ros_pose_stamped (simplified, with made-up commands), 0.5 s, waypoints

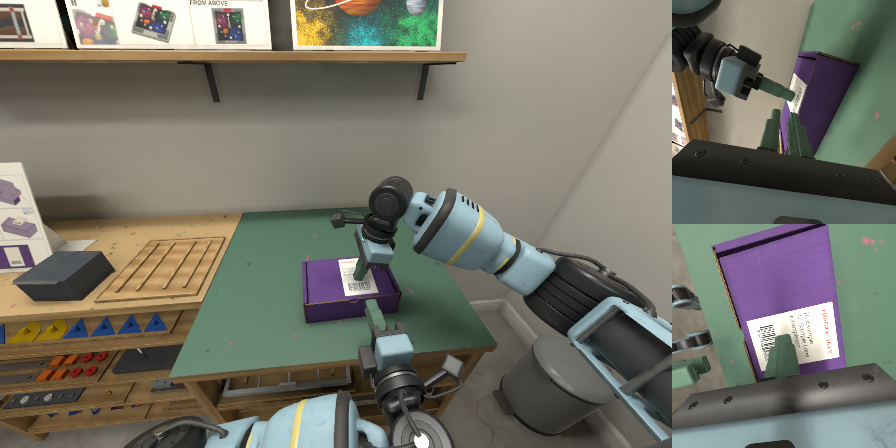R 574 -152 85, 6 23 -97, 100 -8 4, 0. L 464 -143 103, 99 -7 -8, -8 0 -100, 12. Base. Head -12 34. Camera 209 -19 486, 81 -17 -56, -21 -98 0
right_pose: {position: {x: 0.5742, y: -0.1519, z: 0.0849}, orientation: {x: -0.729, y: -0.674, z: -0.101, w: 0.066}}
right_gripper: {position: 0.0000}
left_pose: {position: {x: 0.4645, y: -0.1433, z: 0.1030}, orientation: {x: -0.505, y: 0.536, z: -0.496, w: 0.460}}
left_gripper: {position: 0.0121}
base: {forward: 0.0000, left: 0.0000, turn_left: 0.000}
head: {pan: -0.211, tilt: 0.590}

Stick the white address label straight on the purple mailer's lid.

right_pose: {position: {x: 0.5514, y: -0.1496, z: 0.0872}, orientation: {x: -0.729, y: -0.674, z: -0.100, w: 0.067}}
right_gripper: {position: 0.0003}
left_pose: {position: {x: 0.4647, y: -0.1433, z: 0.1028}, orientation: {x: -0.505, y: 0.536, z: -0.497, w: 0.460}}
base: {forward: -0.0001, left: 0.0000, turn_left: 0.000}
head: {pan: -0.210, tilt: 0.590}
